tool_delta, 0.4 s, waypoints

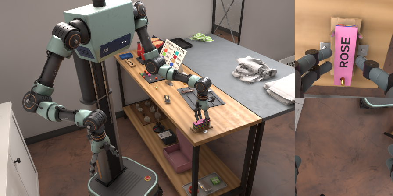R -249 831 844, 0 100 0, 61 0 80, 126, tips 0 -75 146, 12 74 147, -12 74 147. L 255 917 1240, 0 100 0, 41 0 -91, 35, tips 0 26 145, 12 -26 147, -12 -25 146. Base. Camera 976, -4 51 86, 100 7 0

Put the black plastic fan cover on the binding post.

R500500500t500500500i500500500m500500500 L498472467498502517498t500499500i500501500m500501500 B500500500
